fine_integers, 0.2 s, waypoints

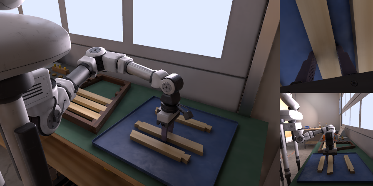R 572 -295 20, 0 0 -100, -100 5 0, 39. Base. Camera -41 -530 525, 77 46 -44, 52 -85 2
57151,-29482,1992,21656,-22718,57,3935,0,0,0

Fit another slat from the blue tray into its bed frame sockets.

57348,-29065,5289,21669,-22706,25,2738,5,19,1
